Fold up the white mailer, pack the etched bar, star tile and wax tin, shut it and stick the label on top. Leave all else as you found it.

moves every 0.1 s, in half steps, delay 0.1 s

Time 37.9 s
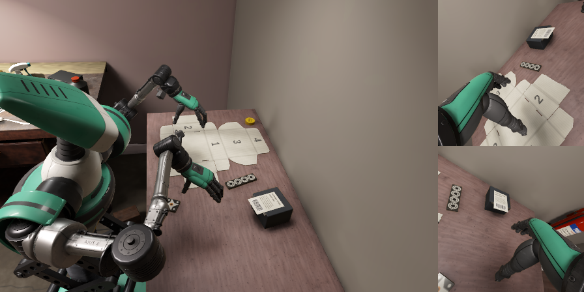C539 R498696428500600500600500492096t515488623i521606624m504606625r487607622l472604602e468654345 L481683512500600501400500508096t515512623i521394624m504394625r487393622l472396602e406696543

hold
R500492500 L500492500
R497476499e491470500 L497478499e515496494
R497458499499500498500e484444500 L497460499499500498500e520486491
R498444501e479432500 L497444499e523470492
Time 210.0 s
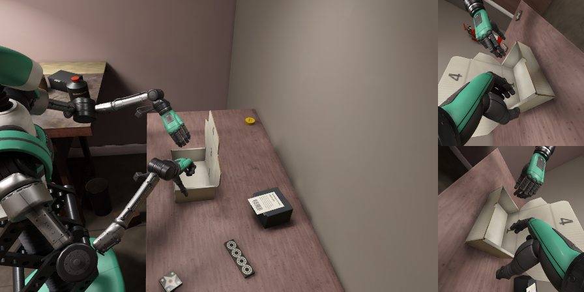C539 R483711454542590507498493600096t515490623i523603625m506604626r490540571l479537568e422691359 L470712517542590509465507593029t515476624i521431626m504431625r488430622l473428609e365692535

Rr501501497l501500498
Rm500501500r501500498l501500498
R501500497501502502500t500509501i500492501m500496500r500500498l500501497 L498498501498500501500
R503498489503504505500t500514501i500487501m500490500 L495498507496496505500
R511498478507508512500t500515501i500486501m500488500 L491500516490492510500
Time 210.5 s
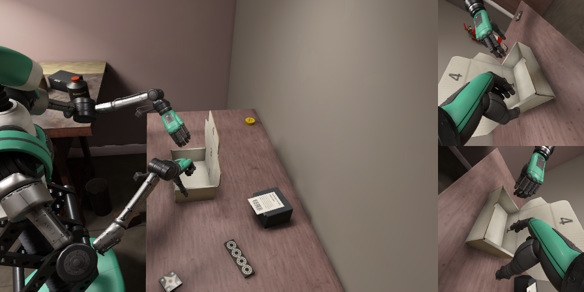C539 R483711454542591507499492600094t515493624i524600625m506604625r490540566l479539560e422691359 L470711517542591509464507593029t515476624i521431626m504431625r488430622l473428609e365692535

R517498464509512520500t500508500i500489500m500488500 L484500529484488516500
R522500452513516527500t500506500i500495500m500490500 L482502537478484519500
R525500445513518529500i500497500m500495500 L478502544476482522500
R526500443514520531500t500504500m500499500 L478502544476480522500
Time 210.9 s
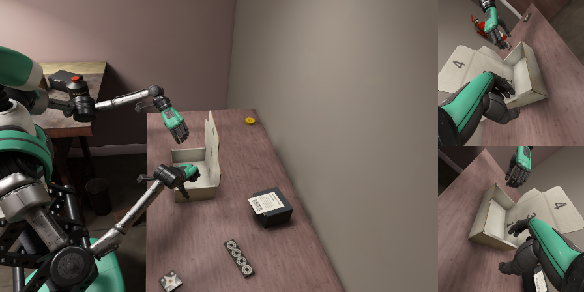C539 R486711446529595511510486598068t515506624i524587626m506589625r490540566l478539560e421690356 L466712522531595501455514588029t515476624i521431626m504431625r488430622l473428609e364691537

R528500442514520531500t500508500i500497500m500499500r500500499l500500499 L476500545476480522500
R530500443514520526500t500501500i500499500m500498500r501500500l501500500 L476500547477478521500
R537502442511524521500t500498500 L474500553482474517500
R546502439508530514500i500501500r500500501 L474496557488470511500
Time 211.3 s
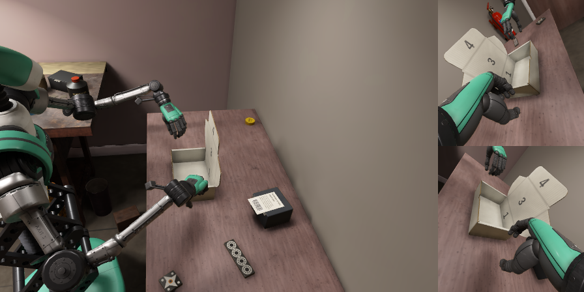C539 R491711435512598518527479594061t515510624i524585626m506587625r490540566l479539559e419688352 L461712531517598488440520577029t515476624i521431626m504431625r488430622l473428609e363690539

R555504438504534507500 L471494564494466506500
R562504439502538504500 L470490566496464502500
R565506440499540503500 L469490569498462501500
R568504436498540501500 L469490569500462500500
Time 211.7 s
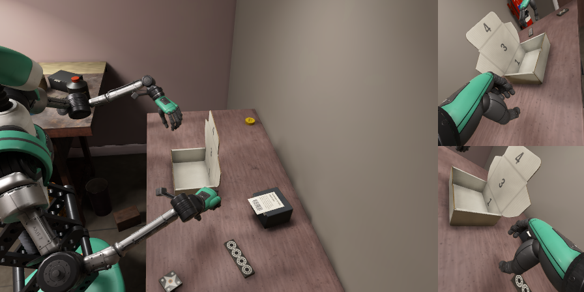C539 R503712422511598519551478583064t515508624i524586626m506586625r490540566l479539560e417687350 L455711544517598487422521559029t515476624i521431626m504431625r488430622l473428609e355692544

R568504436499538498500 L469490569500460500500
R567504439499540498500 L472490565500462500500
R565504440499540498500 L476492556500468500500
R566506441498538501500 L483494544500476500500
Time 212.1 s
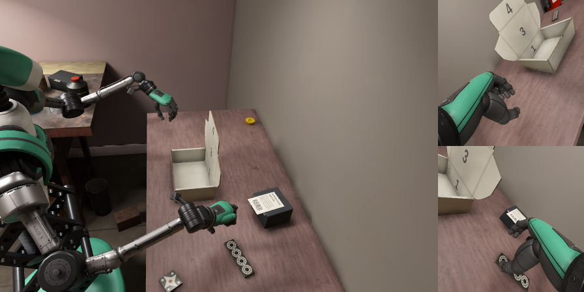C539 R517713409515598515572479566064t515508624i524586626m506586625r490540566l479539560e418686350 L449709558520598492409521536029t515476624i521431626m504431625r488430622l473428609e345694548

R562514446496534505500 L489498526500486500500
R556526456491526509500
R545542469486516517500 L499500503
R532550480485508522500
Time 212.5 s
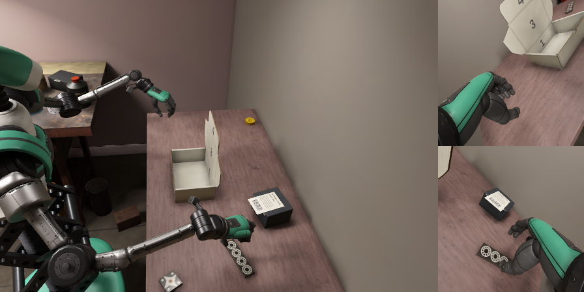C539 R529716398513599508586484549064t515507624i524586626m506586625r490540566l479539560e423685354 L447708563520598494406521528029t515476624i521431626m504431625r488430622l473428609e342694549

R520544491486502521500
R512530496491500514500
R504514500
R500504500498500501500
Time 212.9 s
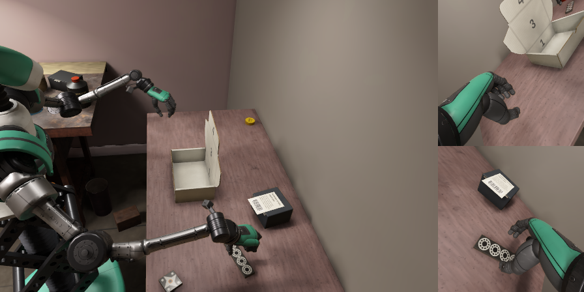C539 R533725395500600501588499548064t515507624i524586626m506586625r490540566l479539560e430684363 L447708563520598494406521528029t515476624i521431626m504431625r488430622l473428609e342694549

hold
R500498500
R500502500
R499514498500498500500
R498530496500496500500
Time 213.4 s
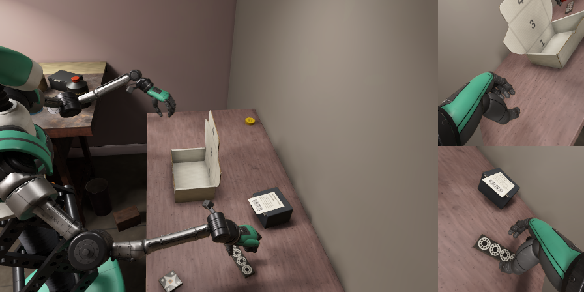C539 R533725395500600500588499548064t515507624i524586626m506586625r490540566l479539560e431684364 L447708563520598494406521528029t515476624i521431626m504431625r488430622l473428609e342694549

R498542496
R498546496500496500500
R499542498
R500534500
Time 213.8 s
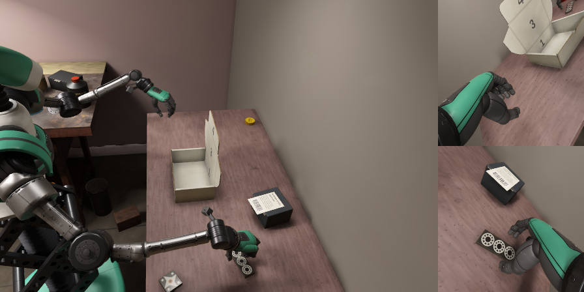C539 R532732395500600500586499550064t515507624i524586626m506586625r490540566l479539560e430686365 L447708563520598494406521528029t515476624i521431626m504431625r488430622l473428609e342694549

R500524500
R498516501
hold
hold
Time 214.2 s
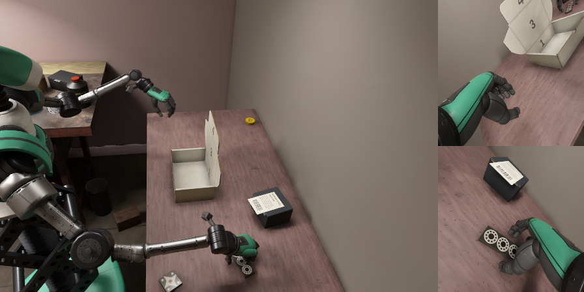C539 R533736395501600501586499551064t514507624i524586626m506586625r490540566l479539560e430687367 L447708563520598494406521528029t515476624i521431626m504431625r488430622l473428609e342694549

hold
Rt501505500i500497500m500496500
Rt501511500i500491500m500491500
Rt501513500i500488500m500488500 L502500499
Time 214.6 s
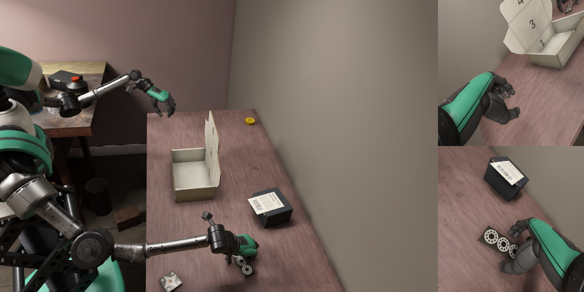C539 R532736395500600500586500551062t514507624i524584626m506585625r490540566l479539560e431687367 L447708563520598494406521528029t515476624i521431626m504431625r488430622l473428609e342694549

Rt501513500i500488500m500488500
Rt501512500i500487500m500488500
Rt501512500i500488500m500488500
Rt500511500i500500499m500499500
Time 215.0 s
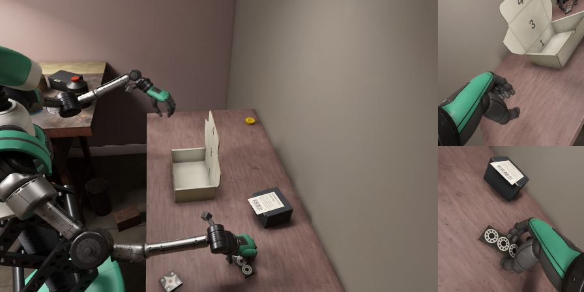C539 R532736395500600500586500551041t515515624i524570626m506570625r490540566l479539560e430687367 L447708563520598494406521528029t515476624i521431626m504431625r488430622l473428609e342694549

Rt500512500m500504500
Rt501502499i499495499m500498499
Rt501511498i499489499m500491498r500500498l500500499
Rt502519495i498485497m499486496r500500497l500500497
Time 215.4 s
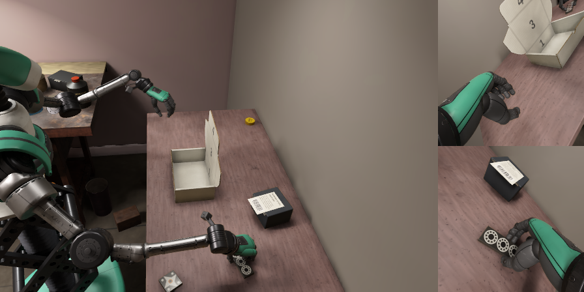C539 R532736395500600500586500551036t515518624i524568625m507569625r490540566l479539560e430687367 L447708563520598494406521528029t515476624i521431626m504431625r488430622l473428609e342694549

Rt502526494i498486496m499489496r500500497
Ri499488497m499491497r500500497l501500497
Ri499488497r500500497 L502500499
Rm500491497r500500497l501501498
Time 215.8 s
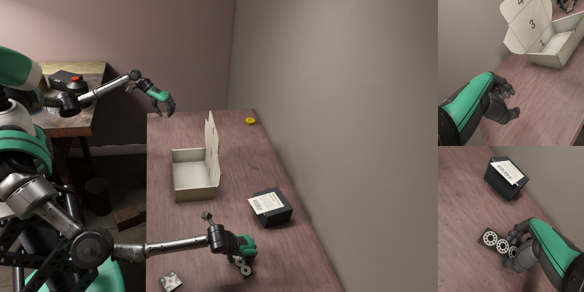C539 R532736395500600500586500551033t514517624i524565625m506565625r490540562l479539556e431687367 L447708563520598494406521528029t515476624i521431626m504431625r488430622l473428609e342694549

Rr500500497l500500498
hold
Rr500501497l500500498
hold
hold
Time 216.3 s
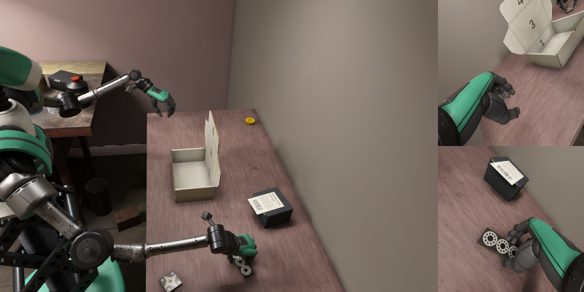C539 R532736395500600500586500551033t514517624i524564626m506565625r490541558l479539553e430687367 L447708563520598494406521528029t515476624i521431626m504431625r488430622l473428609e342694549

Rr499501499l500501499
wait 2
Rr500501499l500501499
R502512499
R502506499
R500498500
R502484499
R502470499t503527494r500501499l500501500
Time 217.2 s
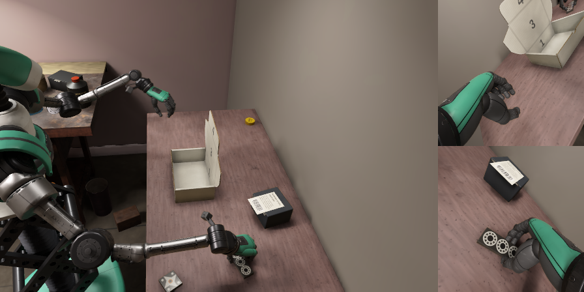C539 R532736395500600500586500551033t514517624i524565626m506565625r490542556l478541551e430687367 L447708563520598494406521528029t515476624i521431626m504431625r488430622l473428609e342694549

R500462500
R498466501
R498480501i498486496
hold
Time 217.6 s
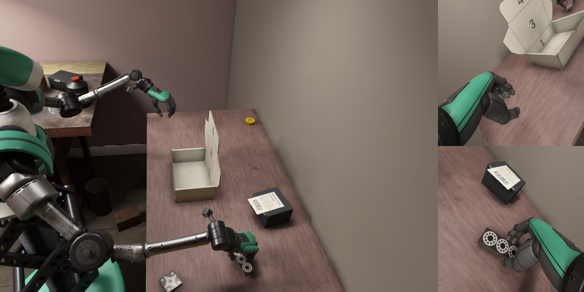C539 R532731395500600500586500551033t514518624i524565626m506565626r490543556l478542551e430685365 L447708563520598494406521528029t515476624i521431626m504431625r488430622l473428609e342694549

R500496500
hold
hold
hold
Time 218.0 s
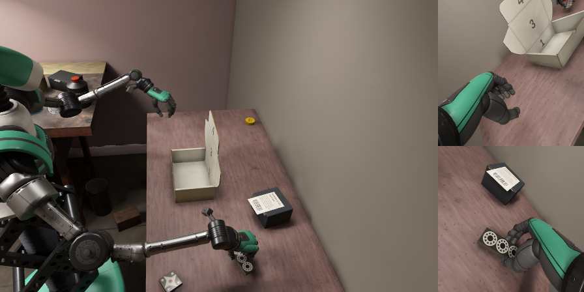C539 R533731395500600501586500551033t514518624i524565626m507566626r490543556l478542551e430685365 L447708563520598494406521528029t515476624i521431626m504431625r488430622l473428609e342694549

R498494501
R498494501
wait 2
R499476498
R498456501
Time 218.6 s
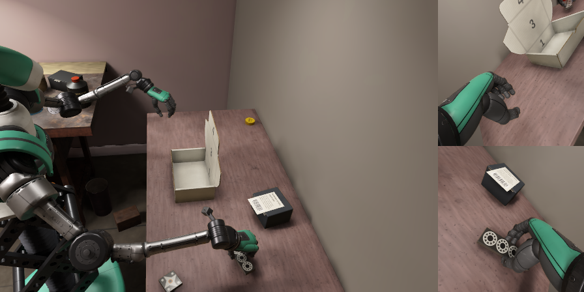C539 R532730395500600500586500551033t514518624i524565626m507566626r490543556l478542551e430685365 L447708563520598494406521528029t515476624i521431626m504431625r488430622l473428609e342694549

R492432507499502498500
R481424515501502497500
R461434533502504495500
R439456551503508494500
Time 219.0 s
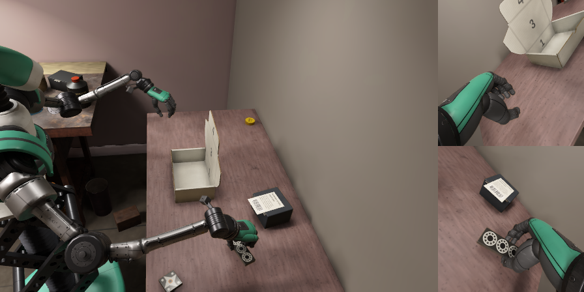C539 R530718397502600501587498550033t514518624i524565626m507566626r490543556l478542551e430683362 L447708563520598494406521528029t515476624i521431626m504431625r488430622l473428609e342694549

R423476567505510493500
R416480573506510490500
R414484576508508489500t504526494i497485495m499489496e463502461
R414484576506510490500
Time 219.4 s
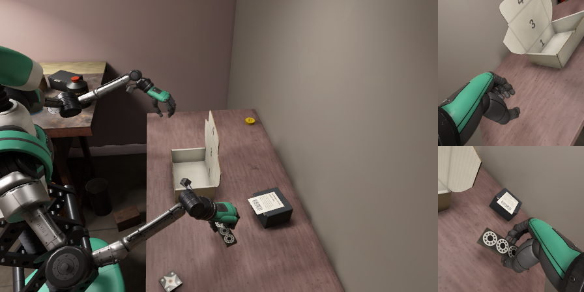C539 R515713411509600503589491544033t514518624i524565626m507566626r490543556l478542551e422684353 L447708563520598494406521528029t515476624i521431626m504431625r488430622l473428609e342694549

R415486578507510492500
R416486580507510492500
R422488583505510493500
R431488587503510494500
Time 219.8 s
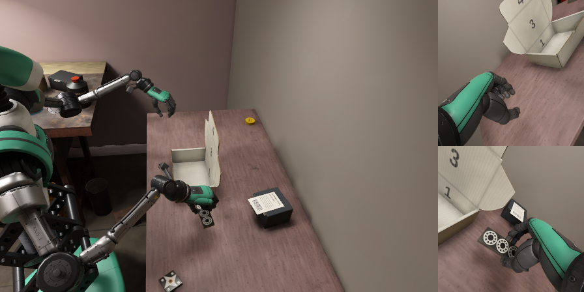C539 R498711427517598506591482537033t515518624i523565626m506565626r490543556l478542551e417687349 L447708563520598494406521528029t515476624i521431626m504431625r488430622l473428609e342694549

R449492596503508496500
R464496606501508497500
R475498614500508500500
R478498614500510500500
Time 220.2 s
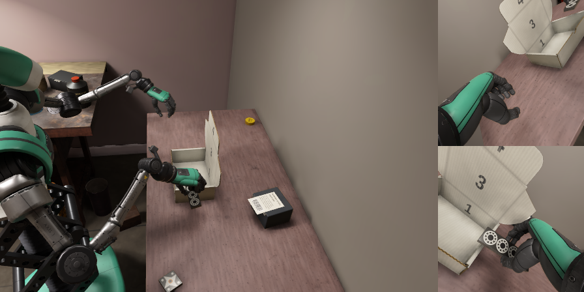C539 R489711446520598506593479530033t515518624i523565626m506565626r490543556l478542551e420696361 L447708563520598494406521528029t515476624i521431626m504431625r488430622l473428609e342694549

R480498613500510500500
R480498613500510500500
R480498611500508500500t502526494m500490496
R481504604499508503500
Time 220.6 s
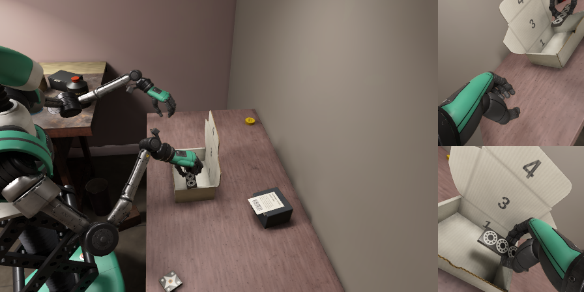C539 R486712469520598504595479523033t515518624i523565626m506565626r490543556l478542551e425702384 L447708563520598494406521528029t515476624i521431626m504431625r488430622l473428609e342694549

R488520584499506510500
R497538558498504517500
R507558530496502522500
R513568511495500525500
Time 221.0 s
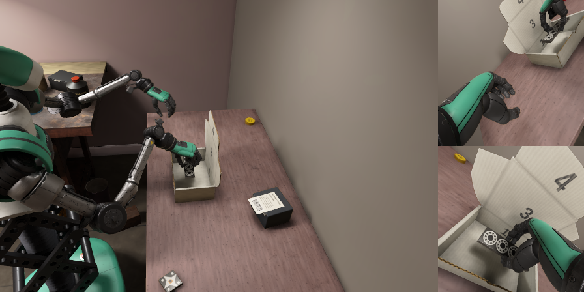C539 R484718485512599502597487519033t515518624i523565626m506565626r490543556l478542551e426702403 L447708563520598494406521528029t515476624i521431626m504431625r488430622l473428609e342694549

R513568502497500520500
R512560501499500512500
R507548501
R503534501e497502495
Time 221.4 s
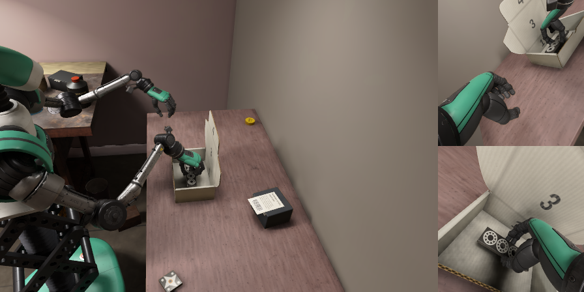C539 R486732486500600500598500519033t515518624i523565626m506565626r490543556l478542551e425703407 L447708563520598494406521528029t515476624i521431626m504431625r488430622l473428609e342694549

R500518500
R501508497t501526494
hold
hold
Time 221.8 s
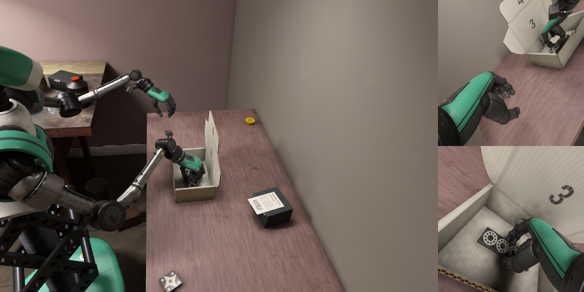C539 R487736486500600500598500519032t514518624i523565626m506565626r490543556l478542551e424703406 L447708563520598494406521528029t515476624i521431626m504431625r488430622l473428609e342694549

hold
R498496501
R498498501
R498500501
R499502498
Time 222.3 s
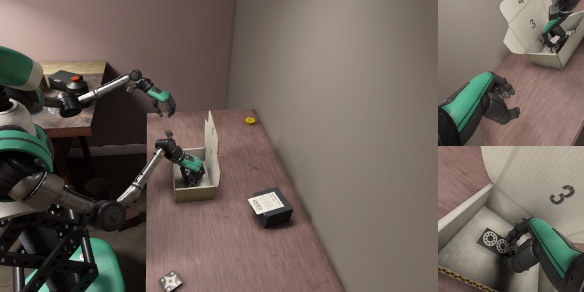C539 R487736486500600500598500519032t514518624i523565626m506565626r490543556l478542551e424703406 L447708563520598494406521528029t515476624i521431626m504431625r488430622l473428609e342694549

R499506498
R500496500
Rt503525494
R500496500
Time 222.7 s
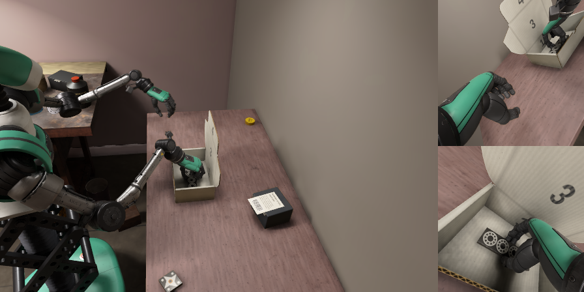C539 R487736486501600500598499519032t514518624i523565626m506565625r490543556l478542551e424703406 L447708563520598494406521528029t515476624i521431626m504431625r488430622l473428609e342694549

hold
hold
hold
R499500498t502517497i499491497m500494497
Rt500504500i500498500m500498500
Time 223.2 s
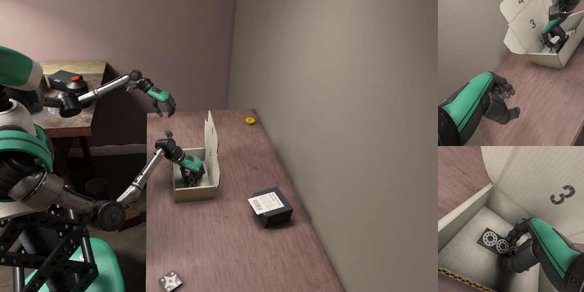C539 R487736486500600500598500519033t514517624i523565626m506565625r490543556l478542551e424703406 L447708563520598494406521528029t515476624i521431626m504431625r488430622l473428609e342694549

Rt500499500i500501500m500501500
R500498500t500499500i500501500m500501500
Rt500499500i500502500m500502500
Rt500498500i500502500m500503500
Rt500495500i500509500m500509500r500499502l500499501
Rt501497500i500509500m500509500r500497503l501498505
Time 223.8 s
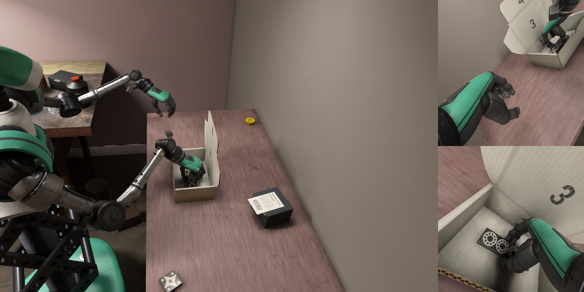C539 R487736486500600500598500519039t514514625i524568626m507568626r490543556l478542551e424703406 L447708563520598494406521528029t515476624i521431626m504431625r488430622l473428609e342694549

Rt501500500r500498506l500499503
Rt501504500r500499504l501499505
Rt500505500l500500503
Rt500504500r500500502
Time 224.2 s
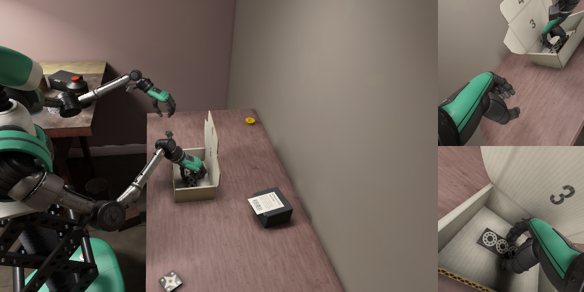C539 R487736486500600500598500519049t515513625i524576626m507577626r490541561l478540555e424703406 L447708563520598494406521528029t515476624i521431626m504431625r488430622l473428609e342694549

Rt500503500r500500502l500500502
Ri500500499r500500502
R500500500499500498500r500500502
R500498500500500496500t500502500r500500502l501499501
R500496500501500490500t500503499r500500502
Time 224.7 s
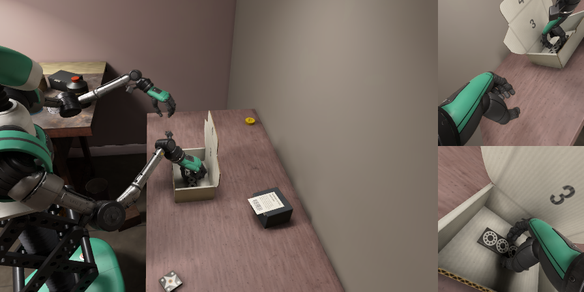C539 R487736486501600500598499519046t515516625i524576625m507577626r490540564l478540559e424703406 L447708563520598494406521528029t515476624i521431626m504431625r488430622l473428609e342694549

R502494499505502479500
R506492499505502472500
R509488500507500467500
R513490502506500465500
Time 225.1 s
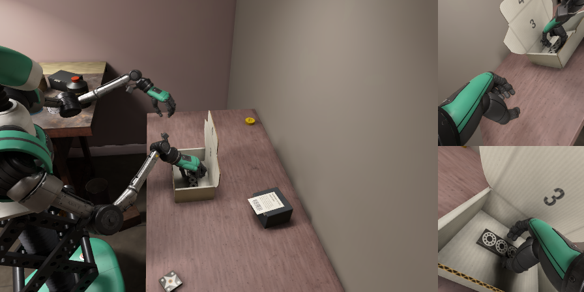C539 R488735486516599503597484518045t515516624i524576625m507577626r490540566l479539559e423705403 L447708563520598494406521528029t515476624i521431626m504431625r488430622l473428609e342694549

R515492503507500467500t500503500
R513492502506500474500
R507486501505500484500
R497474499t500503500
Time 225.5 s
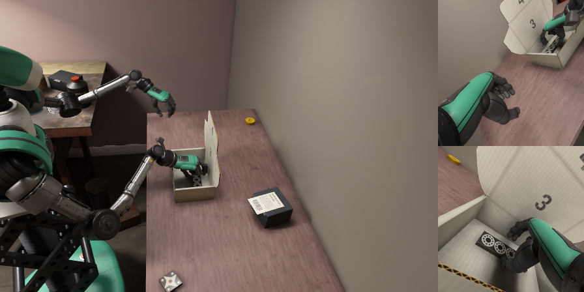C539 R491733487536593507591463517045t515517624i524576625m507577626r490540566l479539559e421707400 L447708563520598494406521528029t515476624i521431626m504431625r488430622l473428609e342694549

R487456493498500501500
R476442490498500508500t500499500e513488495
R468430483496500518500
R464428481495500523500
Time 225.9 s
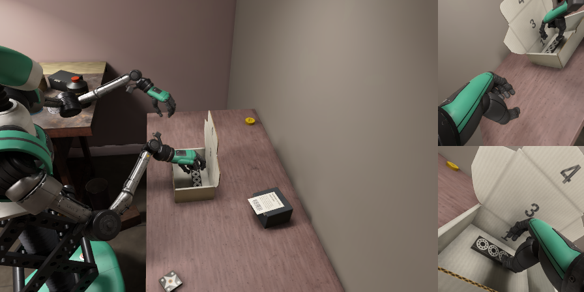C539 R488724485534594506592465517043t515519624i524576625m507577626r490540566l479539559e422706399 L447708563520598494406521528029t515476624i521431626m504431625r488430622l473428609e342694549

R468442483495500523500
R476462490496500518500
R489482497
R497494499
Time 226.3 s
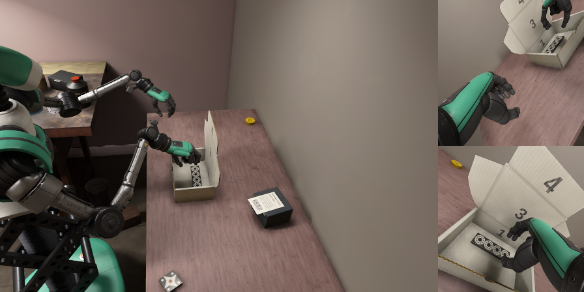C539 R482713482521598504596479518044t515518624i524576625m507577626r490540566l479539559e424704400 L447708563520598494406521528029t515476624i521431626m504431625r488430622l473428609e342694549

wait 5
R502500499
hold
hold
hold
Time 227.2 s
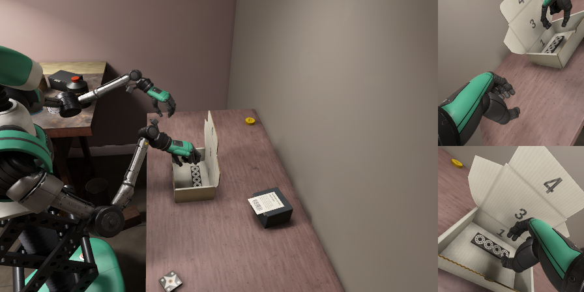C539 R482713482521598503596479518044t515518624i524576625m507577626r490540566l479539559e425703401 L447708563520598494406521528029t515476624i521431626m504431625r488430622l473428609e342694549

R499500482499498503500t500495500i500504500m500503499
R500498462498494505500t500490500i500509500m500509499
R499498430498492508500t500485500i500514500m500514500
R498498408497488511500t500486500i500514500m500514500
